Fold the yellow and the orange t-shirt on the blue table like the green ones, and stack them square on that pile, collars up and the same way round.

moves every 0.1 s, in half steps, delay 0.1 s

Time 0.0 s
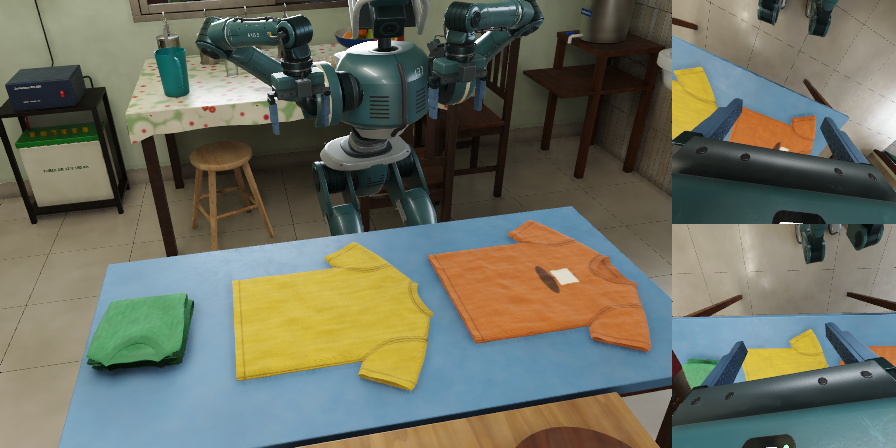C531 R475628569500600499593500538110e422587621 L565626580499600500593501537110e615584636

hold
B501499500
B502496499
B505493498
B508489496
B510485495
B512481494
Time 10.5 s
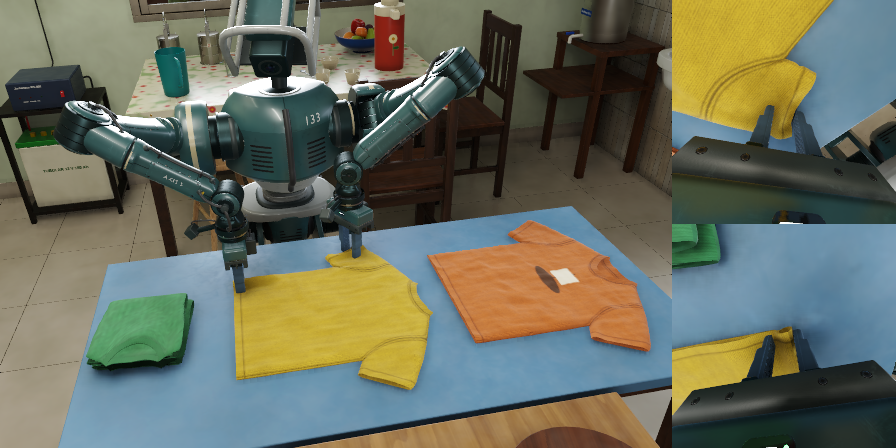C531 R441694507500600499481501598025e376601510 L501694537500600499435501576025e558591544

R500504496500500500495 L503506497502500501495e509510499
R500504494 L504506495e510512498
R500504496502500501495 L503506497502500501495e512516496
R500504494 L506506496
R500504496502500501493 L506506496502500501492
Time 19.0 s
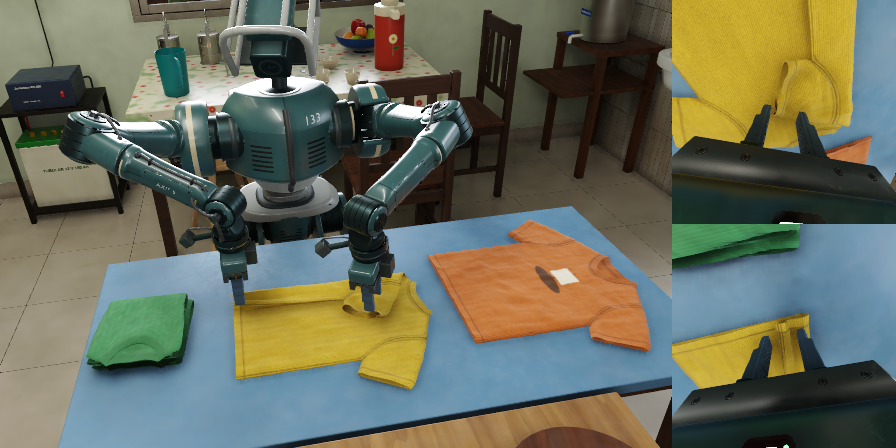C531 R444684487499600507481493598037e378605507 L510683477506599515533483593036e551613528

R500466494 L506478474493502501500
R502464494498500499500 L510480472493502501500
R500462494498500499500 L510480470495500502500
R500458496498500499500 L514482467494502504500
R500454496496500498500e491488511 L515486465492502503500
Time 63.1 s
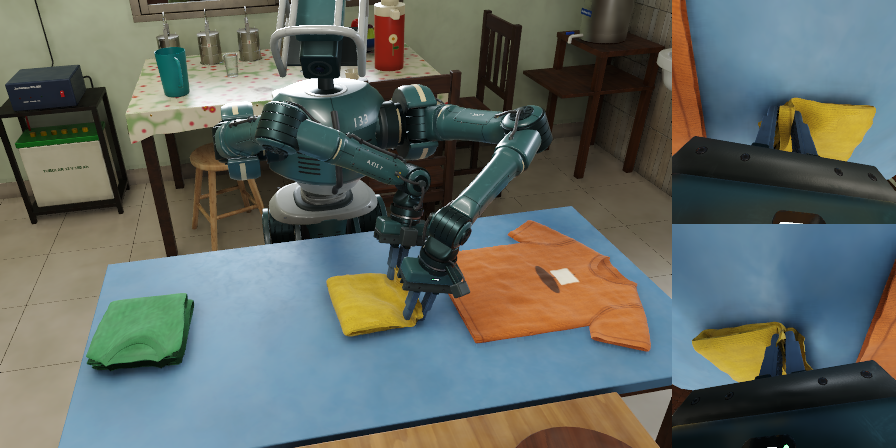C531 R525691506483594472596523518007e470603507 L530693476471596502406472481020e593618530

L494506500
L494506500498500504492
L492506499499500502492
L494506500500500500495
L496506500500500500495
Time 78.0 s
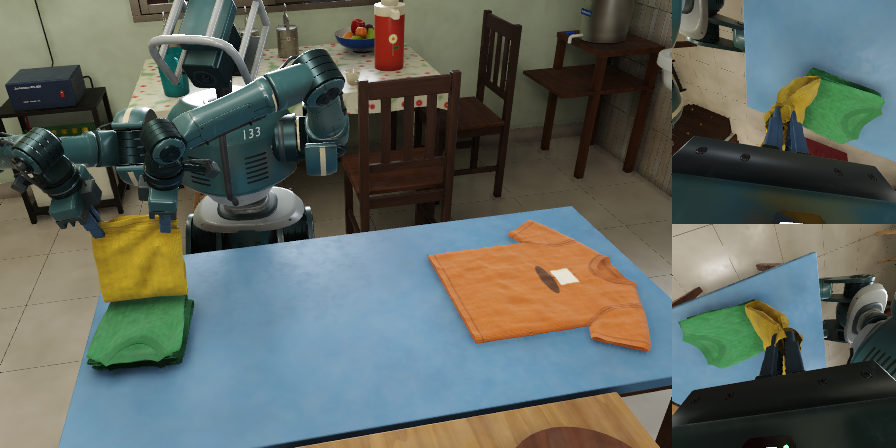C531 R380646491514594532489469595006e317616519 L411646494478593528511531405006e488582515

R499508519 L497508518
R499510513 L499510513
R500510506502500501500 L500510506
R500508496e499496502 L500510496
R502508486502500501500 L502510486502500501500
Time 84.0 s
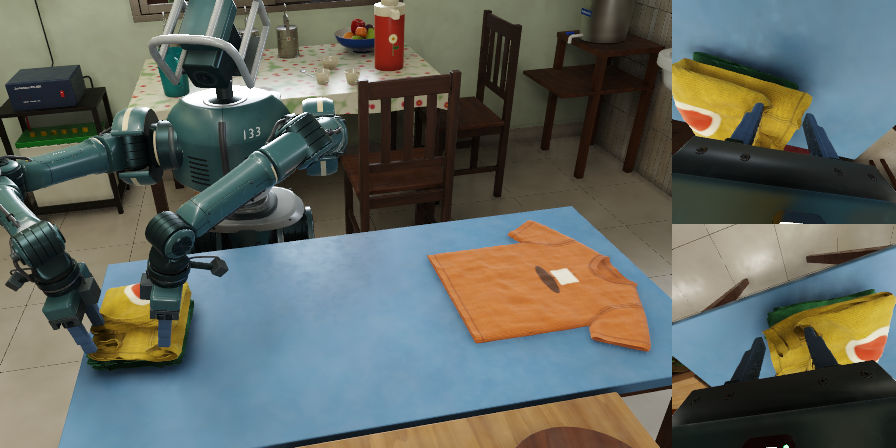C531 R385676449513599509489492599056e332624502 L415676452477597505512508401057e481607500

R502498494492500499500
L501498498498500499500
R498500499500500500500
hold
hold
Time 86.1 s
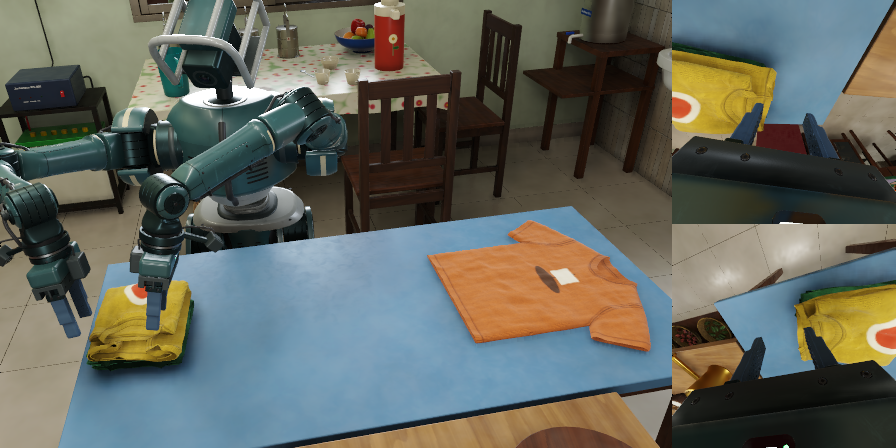C531 R386661439516598485489517598056e330618505 L416660442479596481511483402057e481596505

R500474500496500500500 L500474500496500500500
R498486499 L500484500
R500494500 L500494500498500499500
L500500500
hold
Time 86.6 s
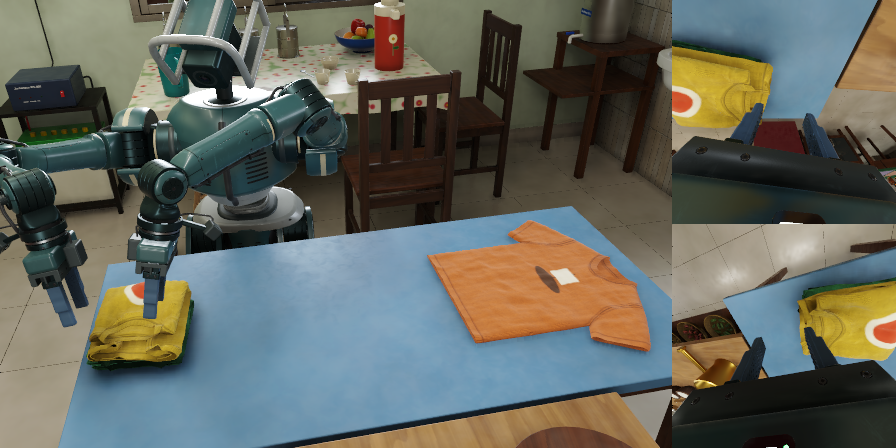C531 R386655439516597481489520597056e330616505 L416655442480595477511479403057e481593507

L499502502
R498504506 L499504508502500501500
R496510516501500498497 L498508514503500499496
R494516524503500499500 L497514523503500499500
R496518526504500500496 L496518526503500499495
R495522528506500502500e483502515 L497522529504500500500
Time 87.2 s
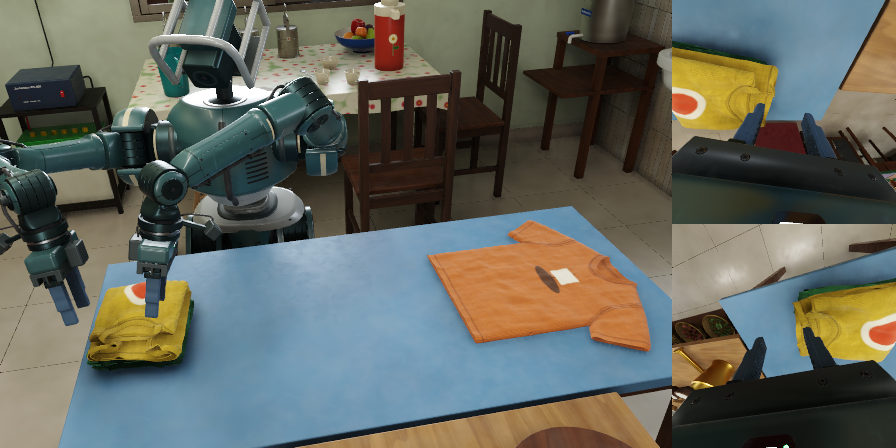C531 R385656441516597482489520597053e328618507 L416656444480596478511480403053e482592507

R494528530506500502497 L498528532505500498497
R492532529504500500500 L496532531505498498500
R493536527504500500497 L497536529507500499496
R494538524506500500500 L496540524507500499500
R496540520506500500497 L498542521505500498497
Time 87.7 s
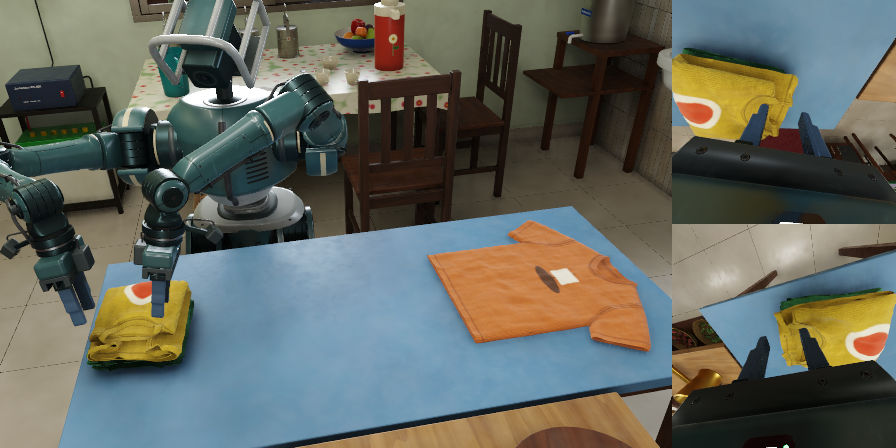C531 R383664449516598486489516598043e323620510 L415664453482597483511485402043e482592508

R496540516506500500500 L498542516505500498500
R497542512506500500500 L499540513505500498500
R500540506 L501538509504500500500
R500536504504500500496 L500536506504500500497
R498528504e501504498 L499528502
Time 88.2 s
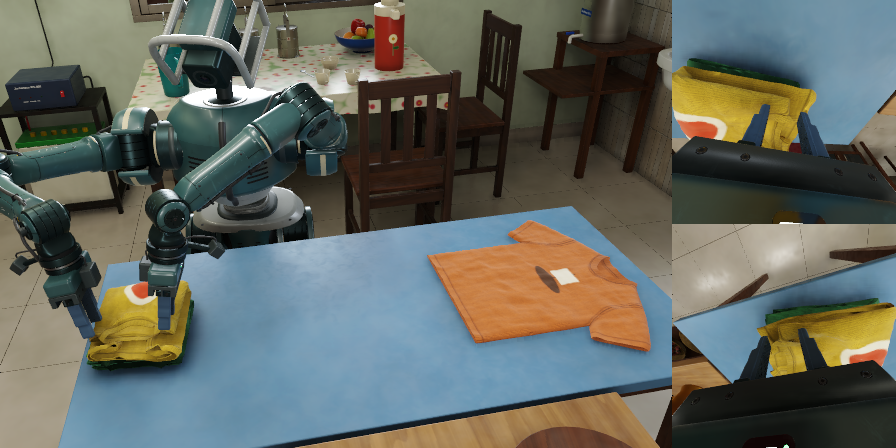C531 R383675453515598491489511599040e321625511 L414675457483598488511489401040e481595506

R499522502 L500522500503500499500
L500512500
R500504500
hold
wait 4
R503504499 L498504499
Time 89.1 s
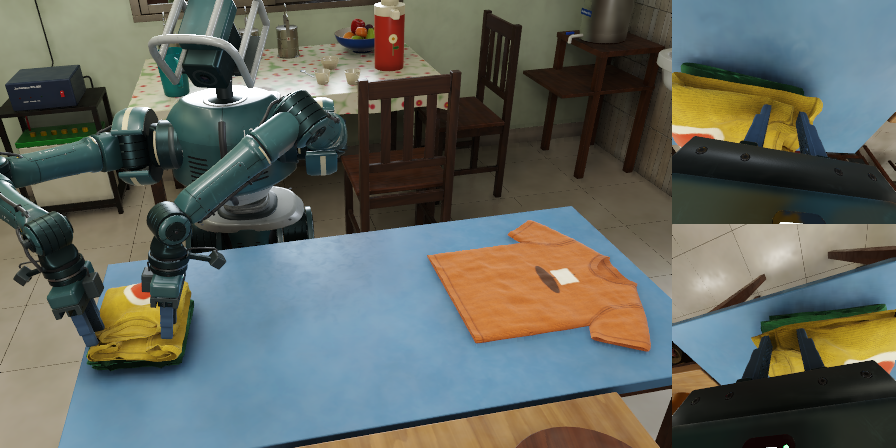C531 R382680453515599493489509599036e321626511 L414680457484598490511491401037e480598504

R504508500 L496508498
R506510500 L494512498
R506510500 L494510500
L496506498
hold
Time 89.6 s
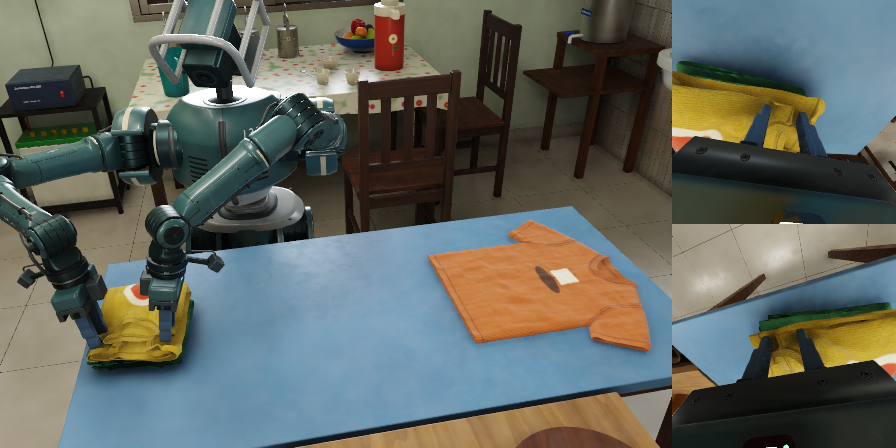C531 R384682453515599493489509599036e322626510 L413682457484598490511491401037e479599504

L498504499
R501504498502500501495 L498504499500500500495
hold
R501504498500500500500 L499504497
L500504496500498500497
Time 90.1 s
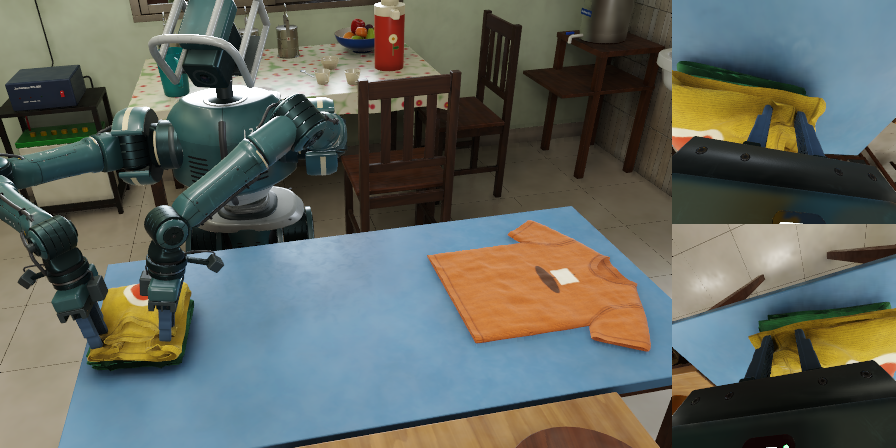C531 R384682453515599494489508599031e322626510 L413682457484598490511492401032e478599504

hold
hold
R499502497500500500495 L501502498497500501497
hold
L500504496498500499497
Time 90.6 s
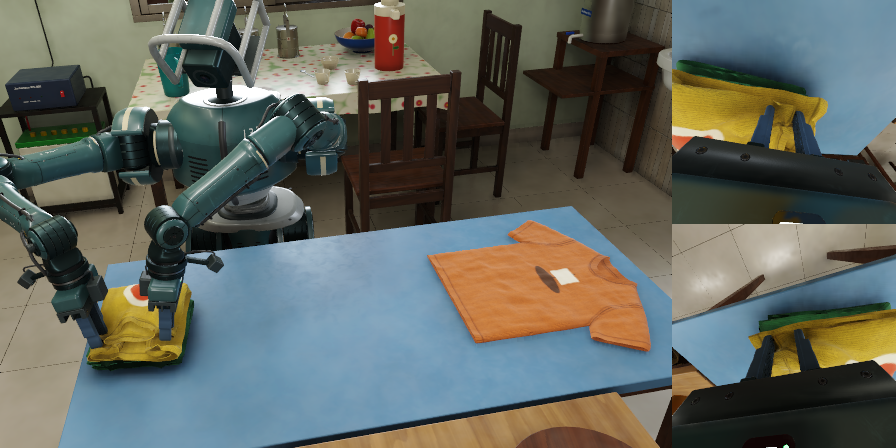C531 R384682453515599494489508599027e323626509 L413682457483598490511492401027e478599504

R499504497498500499497 L500504496
hold
R501502498
R501502498500500500497 L502502496500500500497
hold
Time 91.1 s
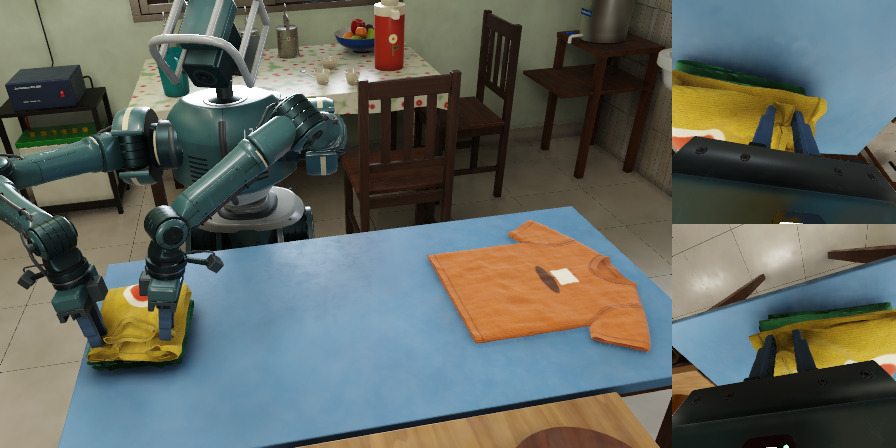C531 R384682453515599493489509599022e322626510 L413682457484598490511492401022e478599504

R500502496500500500493 L500504496500500500493
L500504496
R500504496500500500493 L500504496500500500492
R500502496500500500493 L502502494497500501492
R502502496
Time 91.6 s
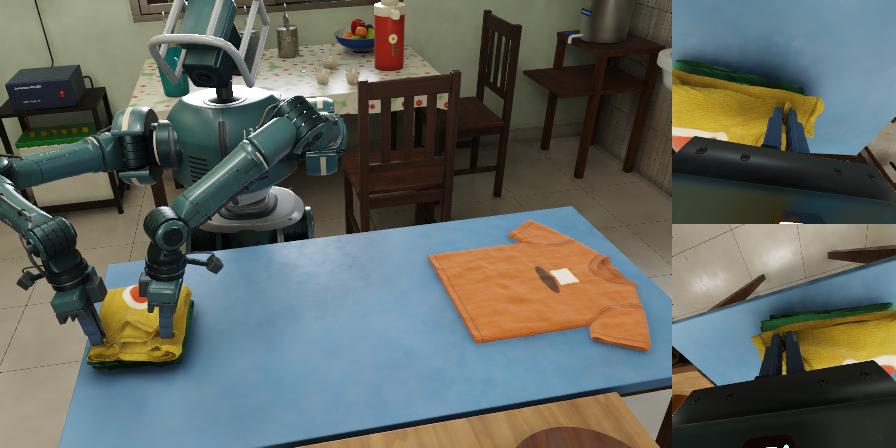C531 R384682453515599493489508599007e323626509 L413682457484598490511492401008e478600503

L502502496500500500500
L499504497500500500495
hold
L501502498
hold
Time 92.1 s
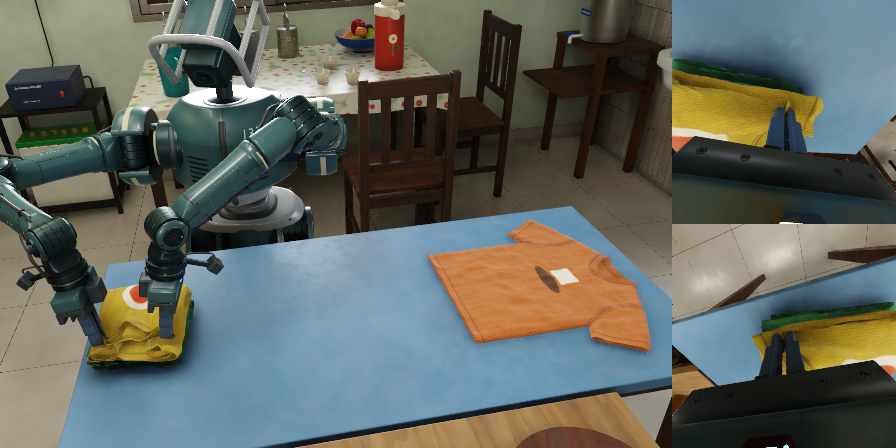C531 R384682452515599493489508599007e323626509 L413682456483598489511491401003e478600503

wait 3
R501498498 L502498496
R500494496 L502494494
R501490492 L501490492
R502488490500500500495 L502488490
R500488489 L501488487
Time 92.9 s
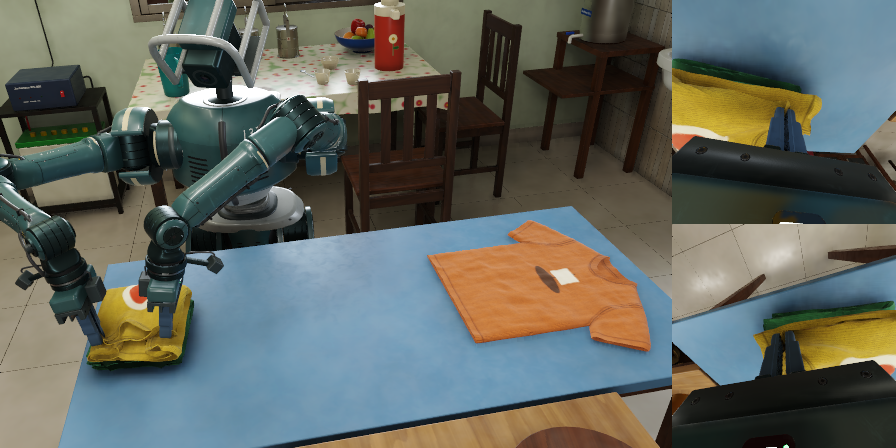C531 R384681451515599493488508599007e323626509 L413681455483598489511491401003e479600503

R501490487 L502492486
R502494486 L502496486
R502498486 L502498486
R501500487 L502500486
R500502489 L501502487
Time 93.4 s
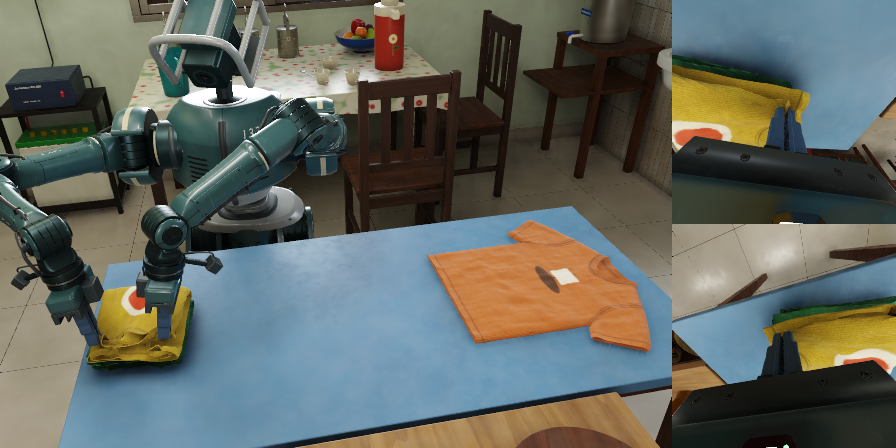C531 R384679448515599494488508599003e326625507 L414679452483598489511491401003e478601503

hold
R499500497
L500500500
hold
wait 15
R502498496500500500510 L500498496501500498510
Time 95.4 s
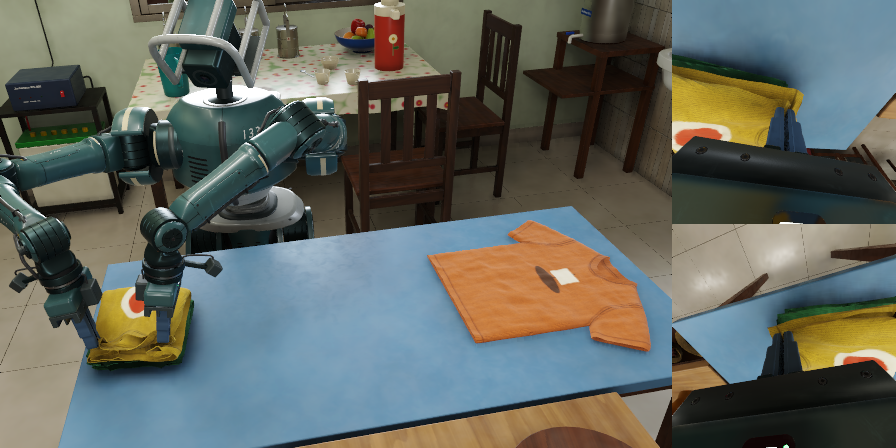C531 R384679447515599493488508599003e326625506 L414679450483598489511491401003e478602502

R501496492500500500521 L501496492501498498521
R500496489 L500496489
R502496490500500500521 L502496490500500500519
R502496490 L499496491
R502494490 L501494492
